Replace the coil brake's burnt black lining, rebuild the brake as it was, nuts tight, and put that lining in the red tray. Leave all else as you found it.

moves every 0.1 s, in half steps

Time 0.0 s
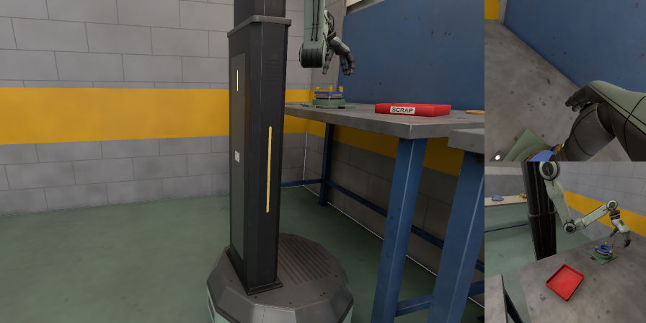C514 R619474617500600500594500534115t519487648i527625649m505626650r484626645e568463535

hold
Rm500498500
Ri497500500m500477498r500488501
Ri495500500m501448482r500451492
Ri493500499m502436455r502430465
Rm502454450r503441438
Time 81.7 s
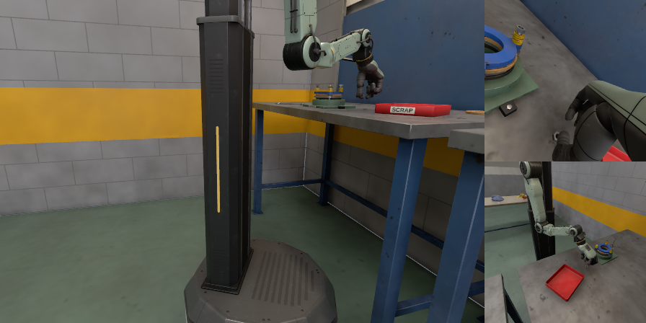C514 R632505555501600500584499555012t522534629i523579630m508552590r487548580e546469480

R457454567498522500500
R452460578498522500500
R451462580500522502500
R449464580500522502500
R449466580500520500500
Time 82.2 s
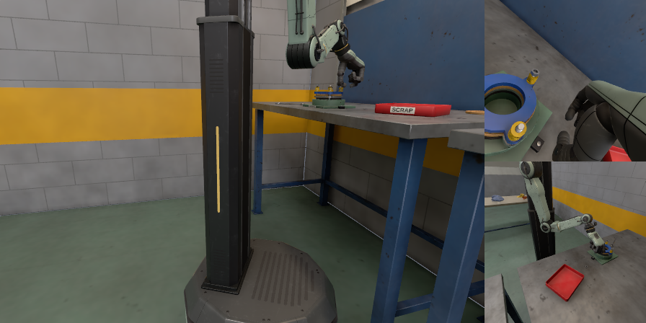C514 R619493575500600500594500535012t522534629i523579630m508552590r487548580e549467492

R449466580500520500500
R451466580500522502500
R450464578500522502500
R450466578500520500500
R450468578500520500500
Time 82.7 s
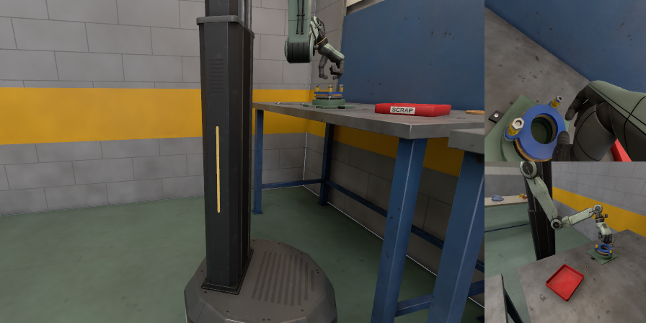C514 R605484598501600500599499515012t522534629i523579630m508552590r487548580e550460513

R454480572500522502500
R463504561500524502500
R474526541500520500500
R486536520500514500500
R495534507502510500500
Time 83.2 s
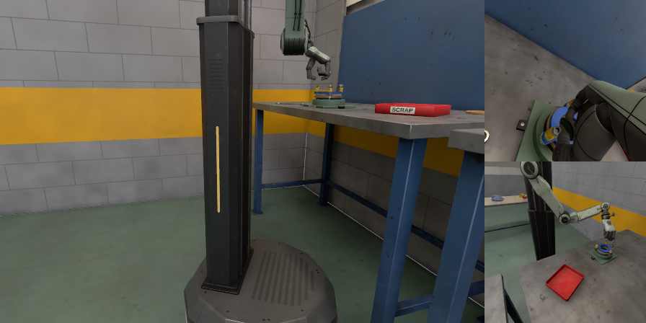C514 R596486612500600499600500495012t522534629i523579630m508552590r487548580e548452528

R500528500
R500522498
R500518500
R500514500
hold
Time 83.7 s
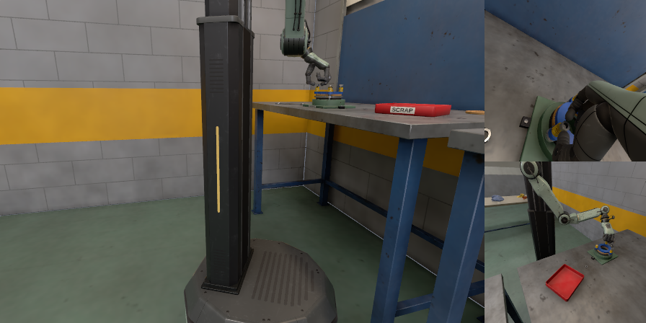C514 R596492612501600500600499493012t522534629i523579630m508552590r487548580e547452527

hold
hold
R500500500t500503500i500497500
R500500500500498502500t500505500i500495500
R500500500500496502500
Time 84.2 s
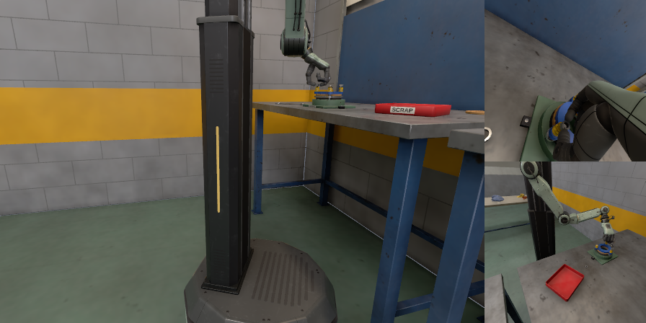C514 R596493612500600500600500494007t522538629i524575631m508552590r487548580e548453527

R500500500500496500500i501495500
R500500500500494500500i501495500
R500500500500490500500t500496500i501495500
R502500500500478500500t500498499i500499499
R500500500500462500500t500502498i500497497m500500497r500500498
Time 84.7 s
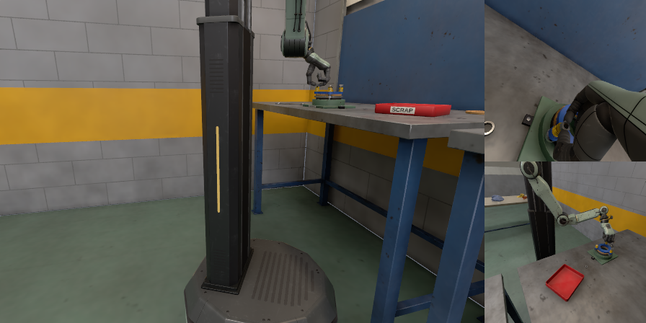C514 R596493612500600500600500509006t522537628i524572631m508552590r487548580e548454524

R500500500500448500500t501506497i501494496m500500496r500500496
R500498502502438500500
R500498502502432500500t500504499i501495498m500500496r500500496
R500498502500430500500t499503500m500500496r500500497
R500500502500432500500t499503499m500500496r500500497
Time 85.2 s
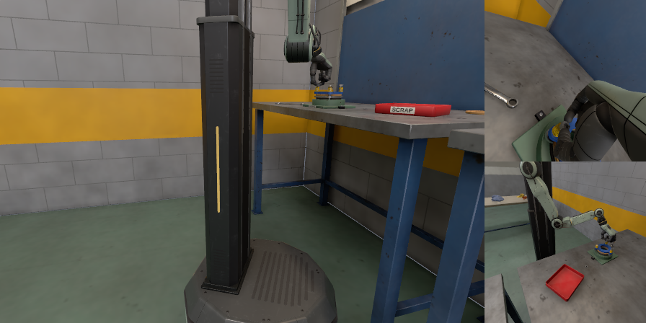C514 R596492613500600499576500565004t523539628i524572630m508552583r487549574e549460513

R500502502502432500500t500504499i501494497m500500496r500501497
R498502500502432500500m500500496r500501497
R500502500500434502500t500506499i501492497m500500496r500501497
R500502500500436502500m500500497r500501497
R500502502500438502500m500501498
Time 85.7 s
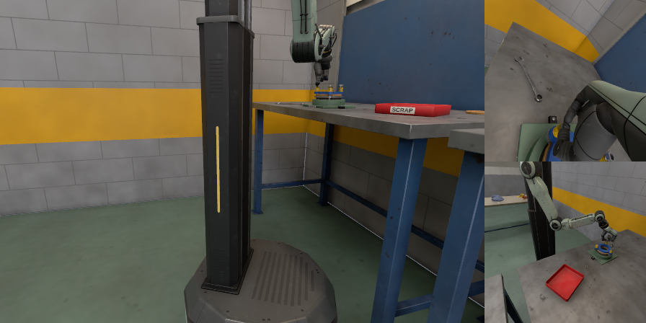C514 R596492613500600500528500596004t524539628i524571631m508553577r487550569e555460510

R500502500500458500500t499506497m500501498r500501498
R502504498500482500500m500501499r499502499
hold
hold
R502500498
R502498498
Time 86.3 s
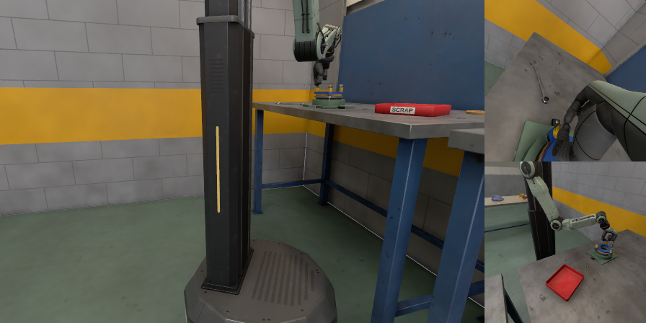C514 R596492614501600500508500600005t525538629i524571631m508554576r486552568e558459511

R502494498
R502488498
R504482498
R504478498500502500500
R504470498500506502500t499508497i502492496
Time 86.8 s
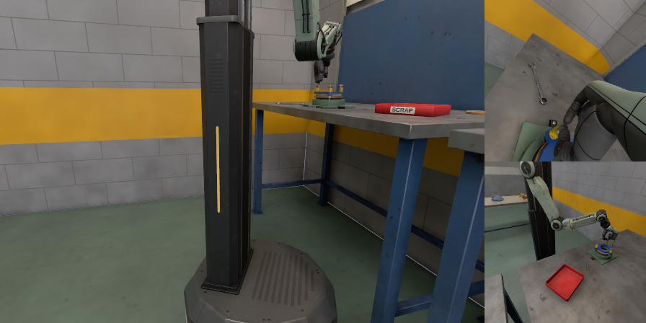C514 R597488613500600500509499600004t523539628i524570631m508554576r486552568e558459511

R505466493498510502500
R516464482498518500500
R531470468500524500500
R547494450500524500500
R561520437498524500500
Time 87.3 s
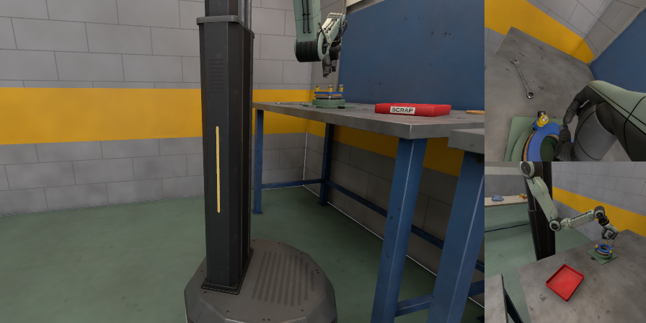C514 R605482604500600500528500596003t521539629i525570631m508554576r486552568e559460509

R567532432498524500500
R567536432500524500500
R567538430500524498500
R567536430500524498500
R567536430500524500500
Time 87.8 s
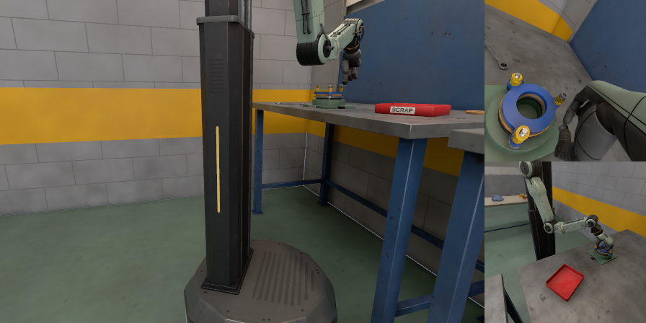C514 R622491587500600501548500588003t521539629i525570631m508554576r486552568e559464497

R567536432498524500500
R567536432498524498500
R567536432498524498500
R567536430500524498500
R565536432500524498500
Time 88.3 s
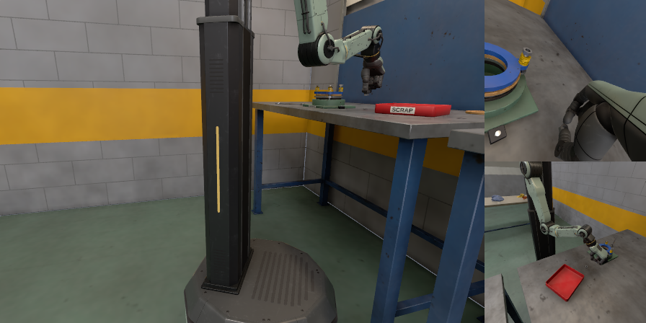C514 R643503566499600500569500573003t521539629i525570631m508554576r486552568e560465490

R561536437500522498500
R556538443498522498500
R540542459498520498500
R524544477500516498500
R509538489500510498500t502508496
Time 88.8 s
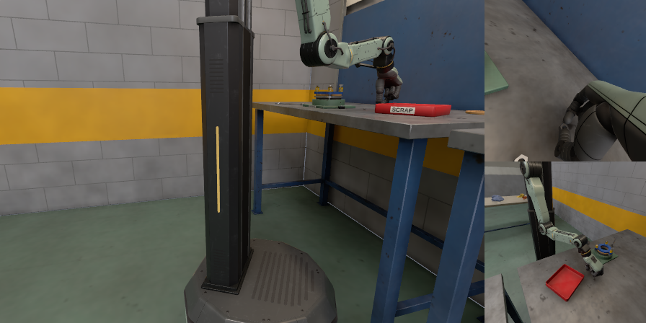C514 R654514554500600500580500559003t521539629i525570631m508554576r486552568e561465487

R502528496500506498500
R500522500
R498518500
R498510500500500500500
hold
hold
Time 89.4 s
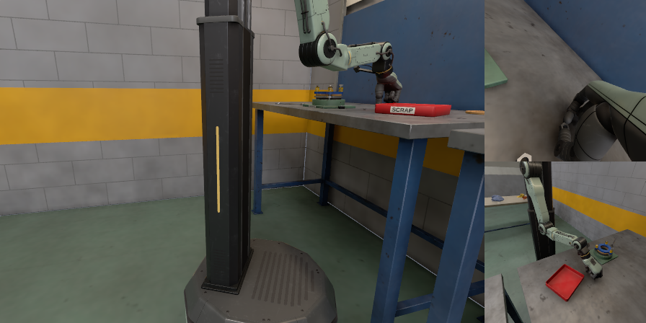C514 R655518554500600500582499558003t522539628i525570631m508554576r486552568e560466487

Rt501504499i500496499
Rt500500501i500499500
Rt500499500i500501500
hold
Rt500498500i500502500
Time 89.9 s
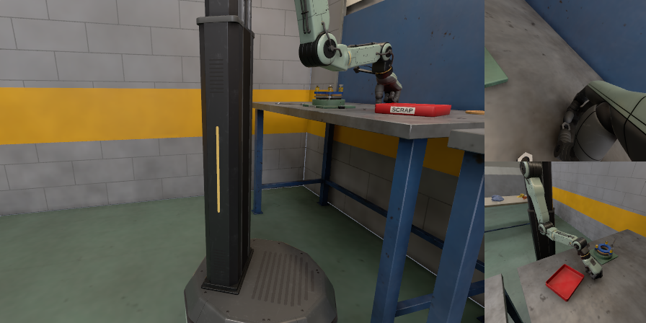C514 R654518554500600500582500558005t522538628i525571631m508554576r486552568e560466487

Rt500498500
Rt500494502i499506500m500500501r500500501
Rt500494501i498509500m500499506r500498505
Rt500497500i498509499m500500507r500499506
Rt500501500i498506500m500500507r500499506
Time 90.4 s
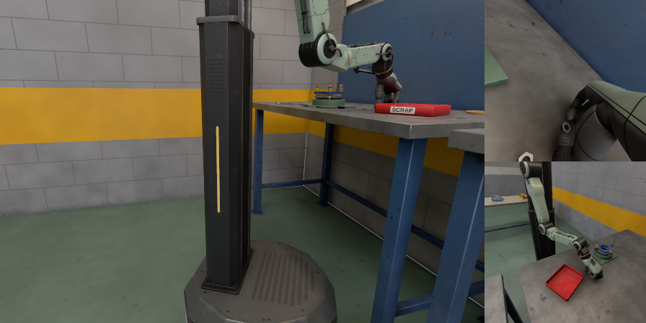C514 R654519554500600500582500558016t522532629i523581630m508553582r486551573e560466487

R500494500t500502500i499503500m500500507r501499506
R500482500i500499501m500499506r501498505
R500474502500506500500i500497500r501498504
R500470502500512500500m500500502r500499502
R497468506500520500500
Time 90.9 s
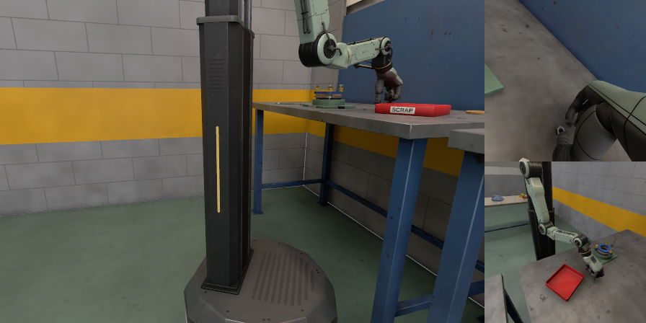C514 R654513554500600500584500554013t522534629i523580631m508552589r487548579e560466487

R493466513500526500500i500499500
R486466522500530500500
R480466533500534500500
R474470541498536500500
R473472547498536500500
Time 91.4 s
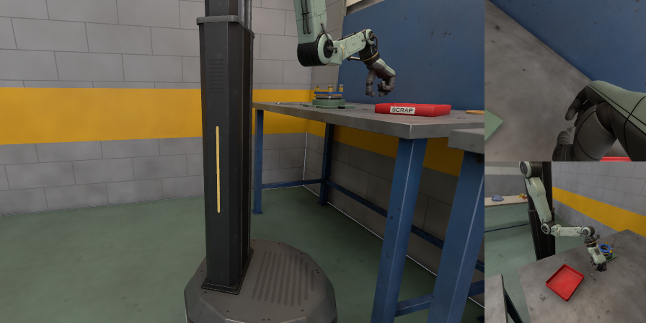C514 R650504561500600500597500526013t522534629i523579631m508553589r487548579e559465492

R471474550500536500500
R471476548500536502500
R471476548500536502500
R471474550500536500500
R471474550498536500500
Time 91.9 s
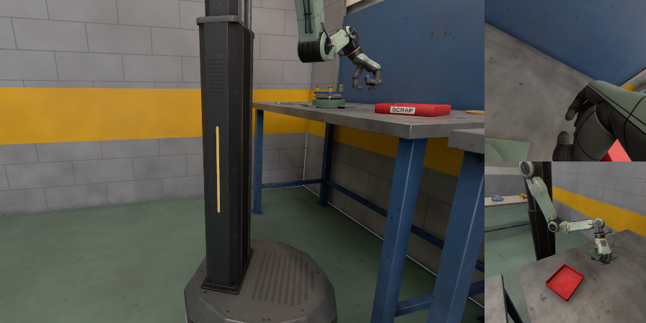C514 R641497576500600500599500487013t522534629i523579631m508553589r487548579e561460506

R469474550498536502500
R469476548500536502500
R471476548500536500500
R471474548500536500500
R471474548500536500500
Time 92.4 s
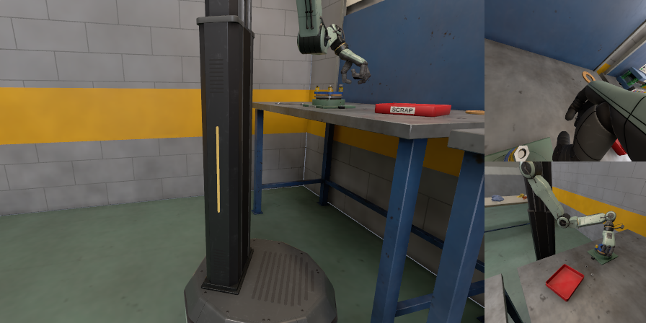C514 R632490590501600500588500453013t522534629i523579631m508553589r487548579e564451523

R471474548500536502500
R471474548500536502500
R473478547498536502500
R475484543500536502500
R478494537500534500500
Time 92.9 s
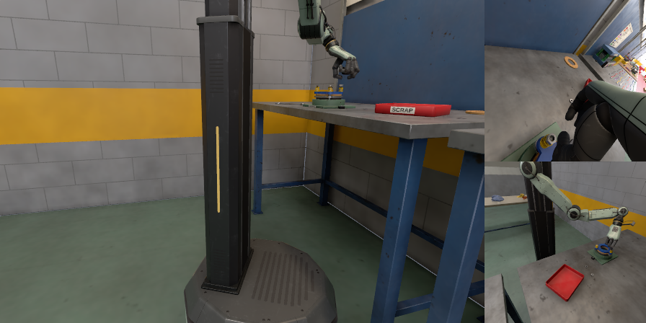C514 R625484603500600500566500425013t522534629i523579631m508553589r487548579e567435542

R487508524500532500500
R492516515500526502500
R497520506500520502500
R498520500502514500500
R498520500502508500500
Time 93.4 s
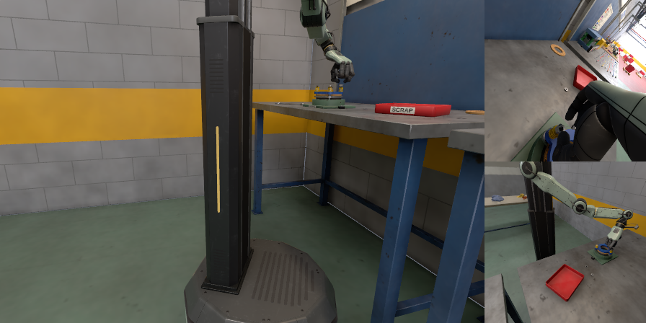C514 R623489605500600500550500413013t522534629i523579631m508553589r487548579e570422551

R500518500
R500518500
R500516500
hold
hold
hold
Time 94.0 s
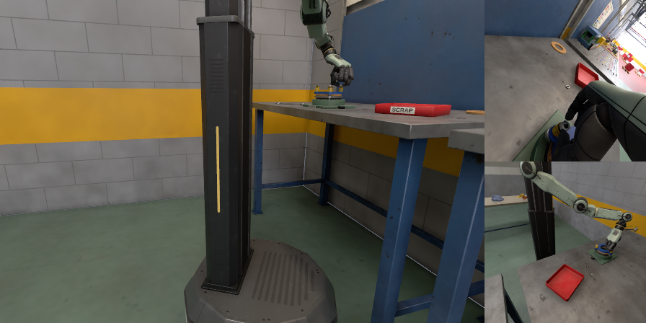C514 R623493605500600500549500413013t522534629i523579631m508553589r487548579e570420552

hold
Rt500503500i500496500
Rt500504500i500495500
R500500500500498500500i500495500
R500500500500494500500t500503500i500495500
R500500498500486500500i500495500
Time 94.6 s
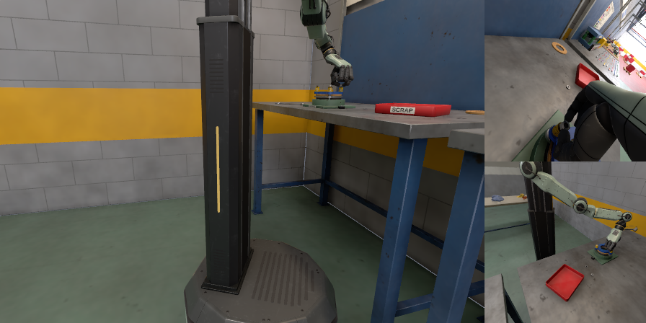C514 R623493606500600500551500414006t522538629i524573631m508553589r487548579e570421552

R500500498500478500500t500497500i500495500
R502500498500466500500t500499499i500499499
R502500500500454500500t501503498i501497498m500500498r500500498
R500500500500448500500t501506497i501494496m500500496r500500496
R502500500500442498500t500506497
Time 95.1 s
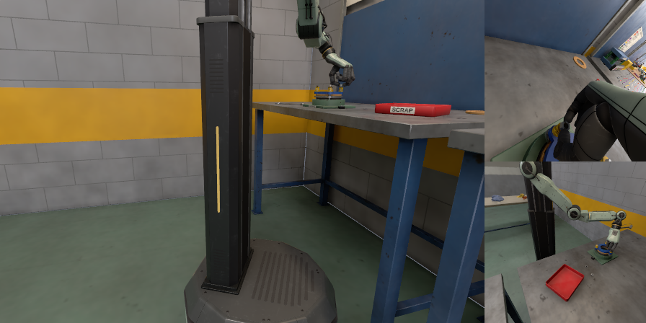C514 R623493605499600500578500438005t523538628i524571631m508553587r487549577e564436541

R502500500502434498500t500507498i501492497m500500496r500500496
R502500500502428500500m500500496r500500497
R502500500500426500500t501506498m500500496r500500497
R502500500500424500500m500500496r500501497
R502500502500424500500m500500496r500501497
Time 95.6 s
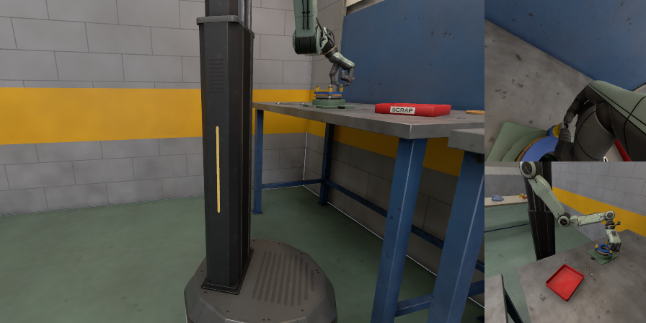C514 R624493605499600500600501502003t522539628i524570631m508553581r487549572e559452524

R500500502502426500500
R500500500502428500500m500500497r500501497
R500500500502430500500
R500502502500434500500m500501498r500501498
R498502502500434500500
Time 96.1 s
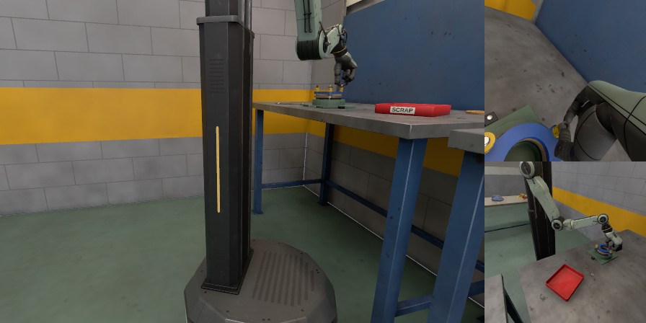C514 R625492606501600499576500565003t522539628i524570631m508553576r487550568e561458512

R498500502502434502500
R500500502500434502500
R498502502500434502500
R498502502500434502500
R498500500500432502500
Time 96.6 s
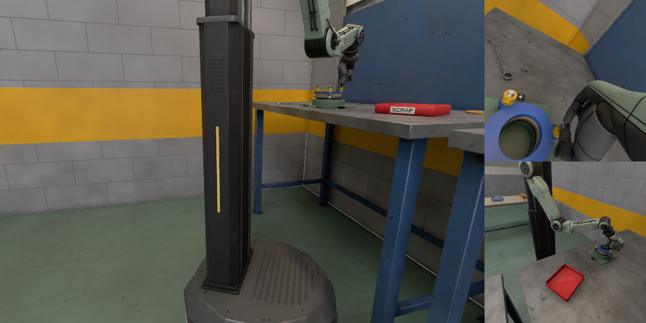C514 R625492607501600500522500598004t521539628i524570631m508554576r487551568e569455512

R498500500500430502500
R498500502500430500500
R498500500500426500500
R498500500500428502500
R498500500500432502500
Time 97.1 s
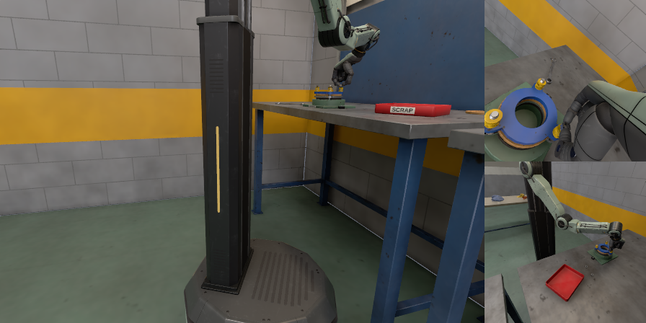C514 R624492607500600500454500589004t521539628i524570631m508554576r487551568e583443521

R498500500500442500500
R498500500500468500500
R498500500500490500500
hold
hold
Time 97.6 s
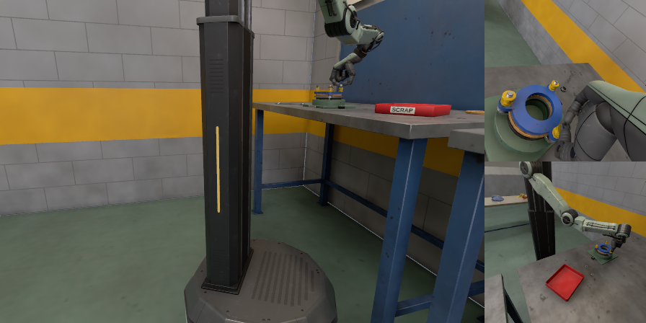C514 R624492607500600500431500573004t521539628i524570631m508554576r487551568e589435527

R500496500
R500494500
R500490498
R500486498
R500484500
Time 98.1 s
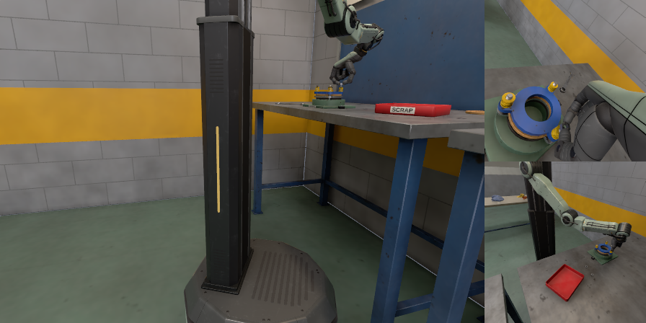C514 R624490607500600500432500573004t522539628i524570631m508554576r487551568e589435526

R500484500500502500500
R500482500500508500500
R502480498500514500500
R502476496500520500500
R503476492500526500500
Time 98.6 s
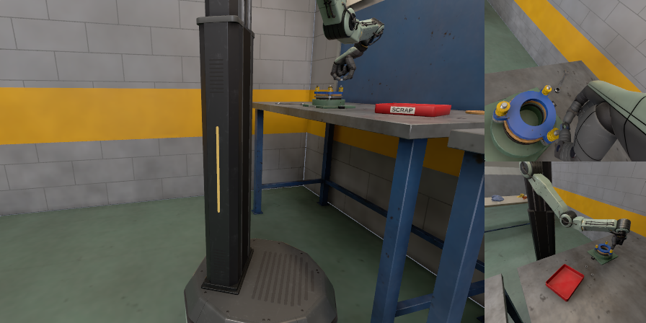C514 R624485607500600500440500580004t522539628i524569631m508554576r487551568e587438524

R507482487500532500500
R510488481500534500500
R511498475500536500500
R515512468500536500500
R516524464500536500500
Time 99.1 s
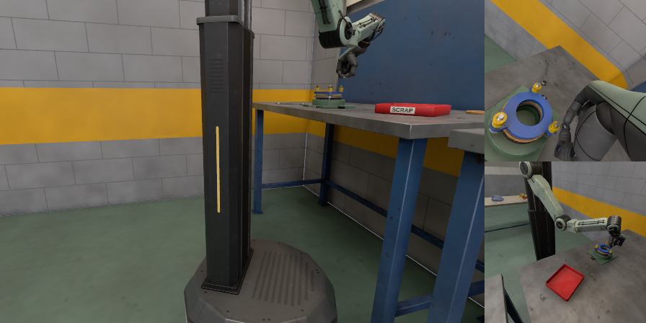C514 R627483601500600500469500595004t522539628i524569631m508554576r487551568e582448515

R518530460500536500500t502506498i501493496r500501500
R519534458500536500500
R519534458500538500500
R520534460500538498500t501508498i501494498
R520534460500536498500
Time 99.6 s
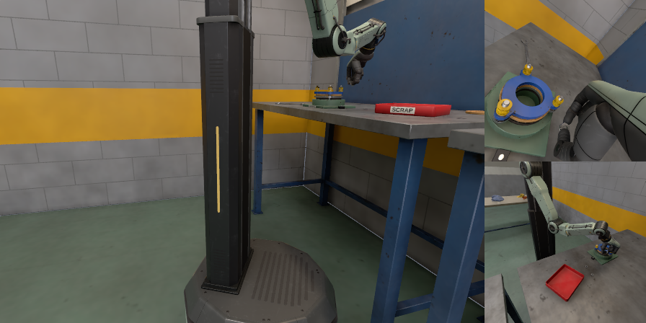C514 R633492589500600500505500600003t523539629i525567629m508554576r487552568e573457504

R519534458500536500500
R520534460500536500500
R520536460498536498500
R519536458498536498500
R518536460500536500500t501508495
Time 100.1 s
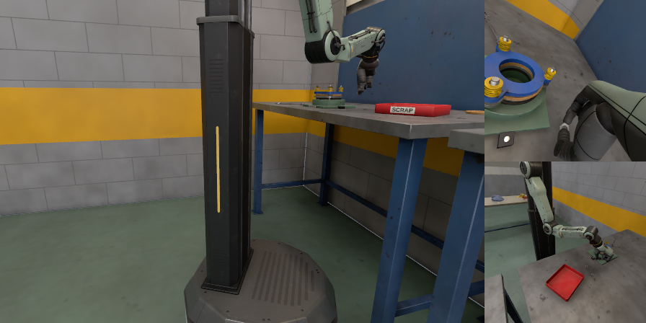C514 R638502578500600500539500592002t523539630i525567630m508554576r487552568e565462495

R516534462500536500500
R515536470500536498500
R512540479500534498500
R505536487500528498500
R501530492498522498500
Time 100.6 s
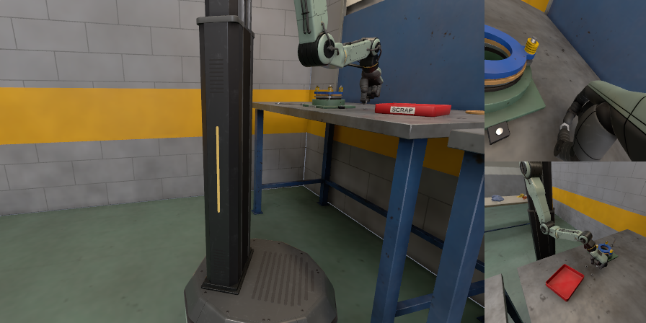C514 R642513570500600500567500574002t523539630i525567630m508554576r487552568e559465490

R502524496498514498500
R500520498500508500500
R500518500500504500500
R500516500500502500500
hold
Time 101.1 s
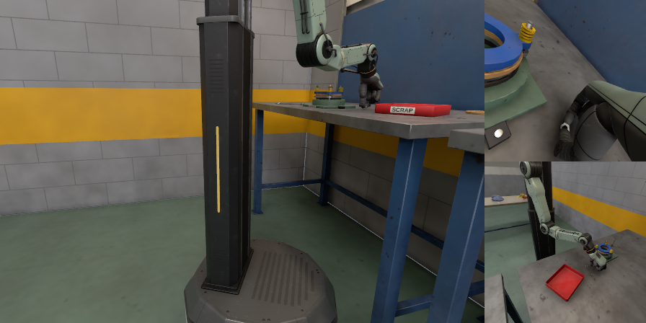C514 R642517570500600500573500568003t523539629i525567630m508554576r487552568e558466490

R498510500i501496499
hold
hold
Rt501506498i500496499
Rt500502499i500498499
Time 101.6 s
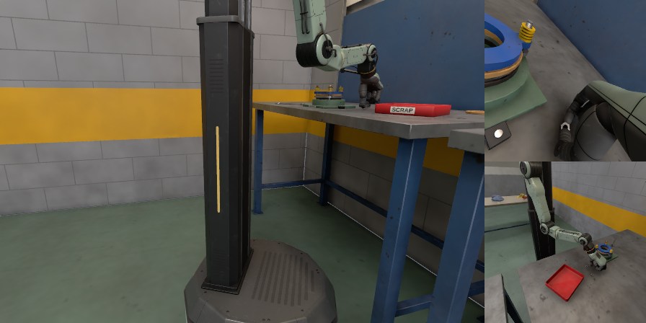C514 R642518570500600500573500568003t522539628i525568630m508554576r487552568e558466490

Rt500499500i500500499
Ri500500499
Rt500498501
Ri500501500
Rt500496501i500502500
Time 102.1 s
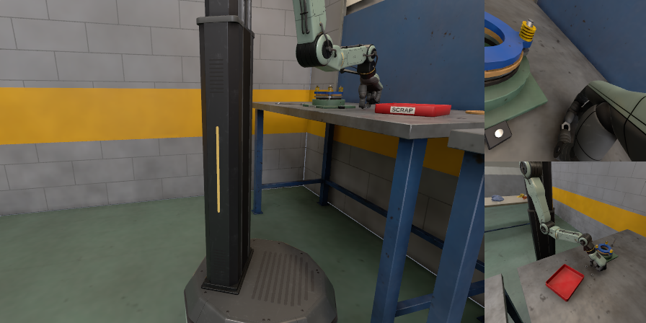C514 R642518570500600500573500568006t522537628i524570630m508554576r487552568e558466490

Rt500492501i499509500m500499504r500499503
Rt501489501i499514500m500498508r500499506
R500498500t500492500i498514500m500498509r500499506
Ri499510500m500500507r500499506
Rt500501500i499502501m500501506r500498507
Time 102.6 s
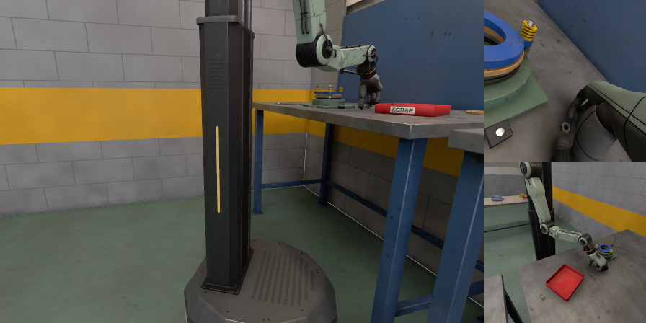C514 R642519570500600500573500568023t522526629i523585630m508551585r487550574e558466490

Rt500503499i500498500r500498505
Rt501511497i502489497m500500499r500499500
Rt501519493i503481492m500500496r500500496
Rt502522492i504480491
R500498500t499492503i498506504m500500503r500500503
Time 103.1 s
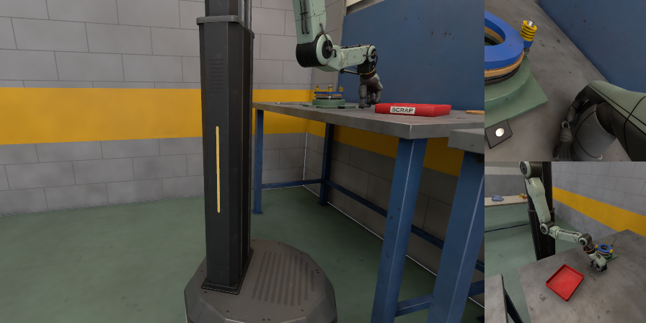C514 R642518570500600500573500569004t523540625i525573626m508552585r487549576e558466490

R500488500i498505505m500500503r500500503
R500476500i498505504
R498464504500498500500t500497501i499504501m500500502r500500501
R495454511500494500500
R485448530500492500500
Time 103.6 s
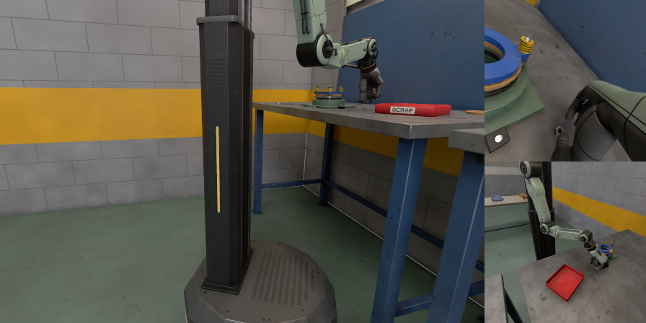C514 R641511571500600500571500570017t522531629i523581631m508552590r487548579e558465491

R478444551500490500500i500501500
R471444566500490500500
R464446577500488500500
R461444581500488500500
R463444579500488502500
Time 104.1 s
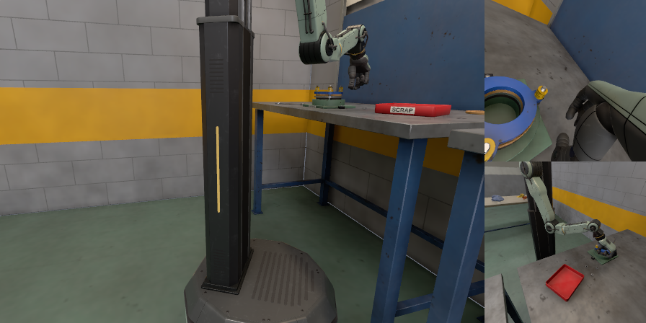C514 R633495589501600500564500577017t522531629i523582631m508552590r487548579e562462501

R464448575500488502500
R467460568500490500500
R476490551500490500500
R484520534500490502500
R494532515
